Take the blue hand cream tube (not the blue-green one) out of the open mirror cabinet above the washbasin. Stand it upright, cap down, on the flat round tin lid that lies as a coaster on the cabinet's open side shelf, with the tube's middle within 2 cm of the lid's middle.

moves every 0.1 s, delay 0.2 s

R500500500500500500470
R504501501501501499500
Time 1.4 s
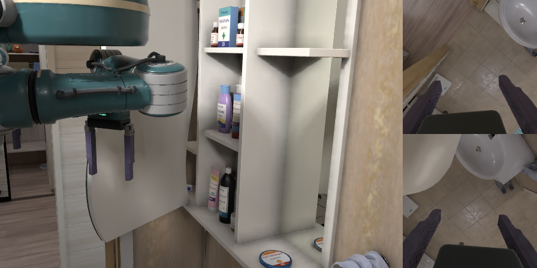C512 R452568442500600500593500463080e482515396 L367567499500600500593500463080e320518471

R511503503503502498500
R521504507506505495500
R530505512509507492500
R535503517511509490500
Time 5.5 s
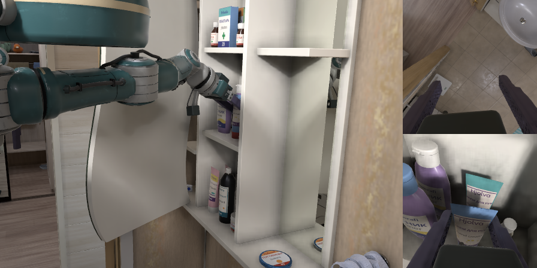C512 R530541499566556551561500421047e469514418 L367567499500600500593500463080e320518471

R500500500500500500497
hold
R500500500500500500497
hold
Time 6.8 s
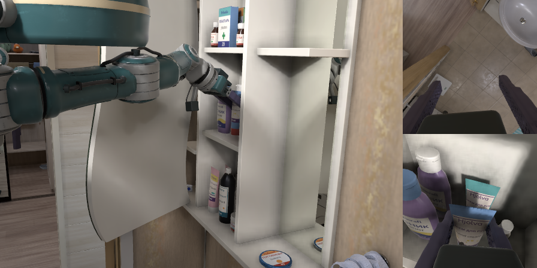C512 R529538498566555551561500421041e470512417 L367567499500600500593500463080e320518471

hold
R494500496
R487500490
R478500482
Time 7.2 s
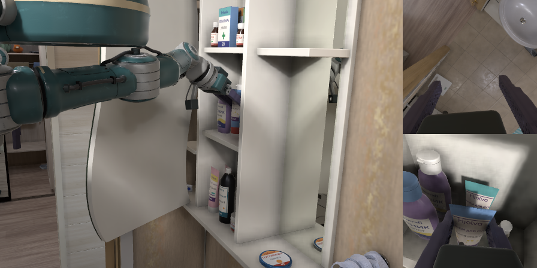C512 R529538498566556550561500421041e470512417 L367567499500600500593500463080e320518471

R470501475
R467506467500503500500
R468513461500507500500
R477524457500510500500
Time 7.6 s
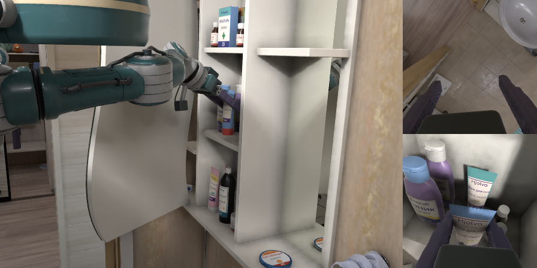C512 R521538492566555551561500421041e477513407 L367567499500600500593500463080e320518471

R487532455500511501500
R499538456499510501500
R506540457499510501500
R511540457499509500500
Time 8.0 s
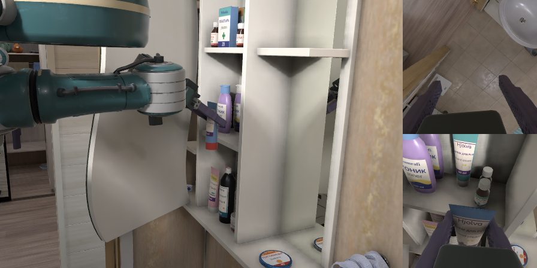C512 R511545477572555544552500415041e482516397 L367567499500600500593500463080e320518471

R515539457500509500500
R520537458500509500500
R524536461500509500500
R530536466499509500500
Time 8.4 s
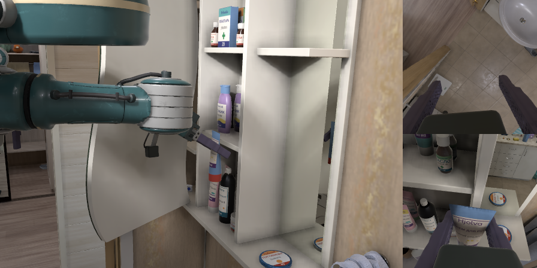C512 R515561460576555535541500409041e485521386 L367567499500600500593500463080e320518471

R535536472499509501500
R540536481500510501500
R542536489500510500500e498507513
R542535497500509500500e495512523
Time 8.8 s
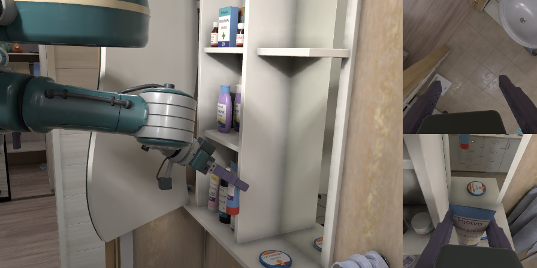C512 R526575446580555525530500405041e485525379 L367567499500600500593500463080e320518471

R539533503500508500500e492516530
R532531504500507500500
R524526505500506500500
R516519504500505500500
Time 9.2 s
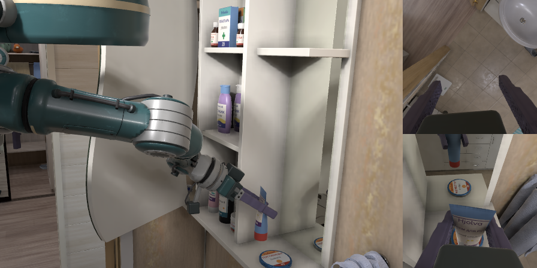C512 R542589443582555514517500402041e484529387 L367567499500600500593500463080e320518471

R510514503500504500500
R505508502
hold
hold
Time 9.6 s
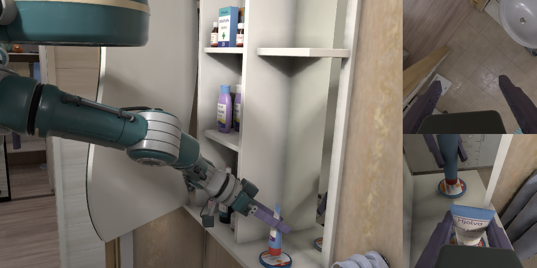C512 R550597444583555508510500400041e479536396 L367567499500600500593500463080e320518471

hold
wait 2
R500502500
R500504500
R499506500
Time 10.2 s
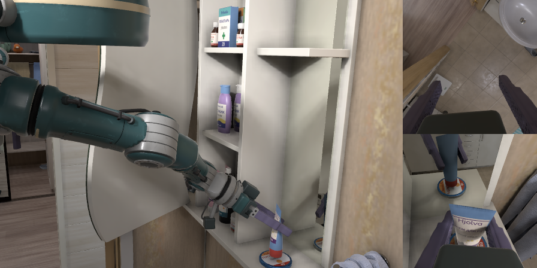C512 R550598444583555508509500400041e479536397 L367567499500600500593500463080e320518471

R500506500
R500507500
R500507500
R499500500
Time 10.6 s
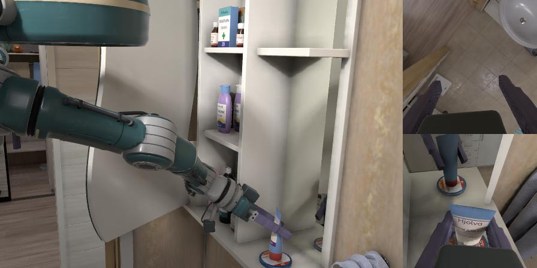C512 R550600444583555508509499400041e478538398 L367567499500600500593500463080e320518471

hold
hold
hold
hold
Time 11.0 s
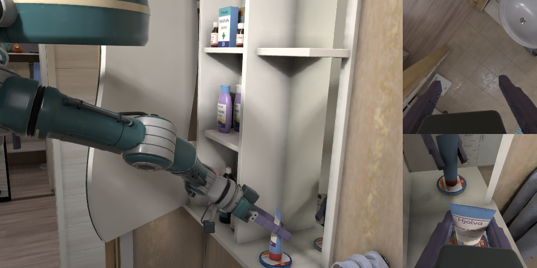C512 R550601444583555508510499400041e478538398 L367567499500600500593500463080e320518471

hold
R500500500500500500521
hold
hold
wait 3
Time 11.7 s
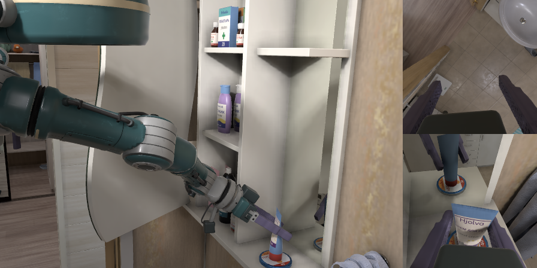C512 R550601444583555508510500400055e478538398 L367567499500600500593500463080e320518471

R499500500
R492499499
R483497498
R471495497
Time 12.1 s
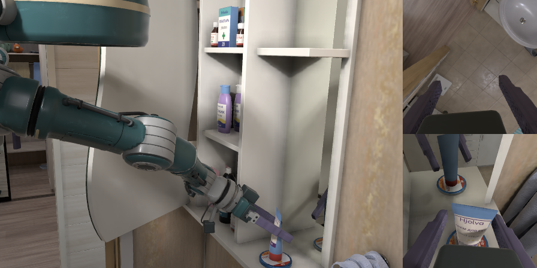C512 R550601444583555508509500400062e478538398 L367567499500600500593500463080e320518471

R462493496
R457490495
R456487494
R464489495
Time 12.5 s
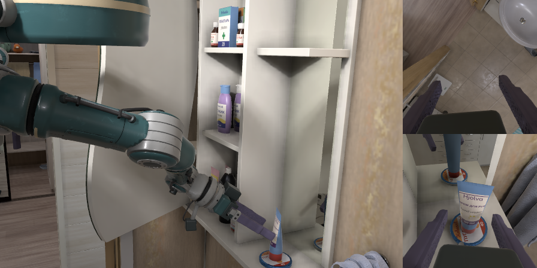C512 R538598443583555508510500400062e481535394 L367567499500600500593500463080e320518471

R474492496
R486496498
R495498499
hold
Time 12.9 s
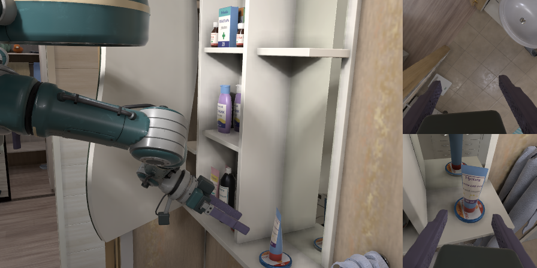C512 R524594442583555508510500400062e482533390 L367567499500600500593500463080e320518471

hold
hold
hold
hold
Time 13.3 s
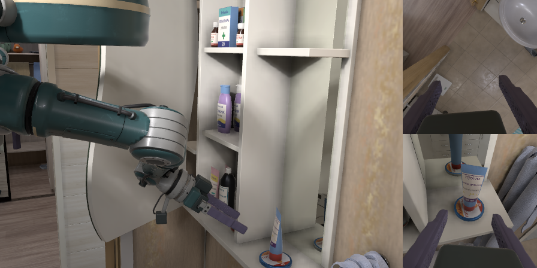C512 R524594442583555508510500400062e482533390 L367567499500600500593500463080e320518471

hold
hold
hold
hold
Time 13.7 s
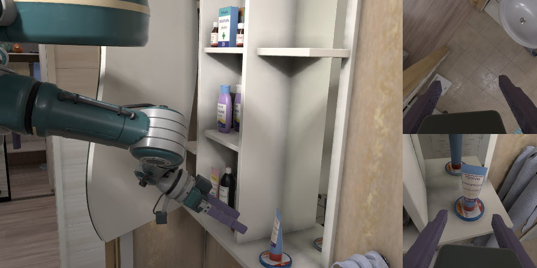C512 R524594442583555508509500400062e482533390 L367567499500600500593500463080e320518471

done
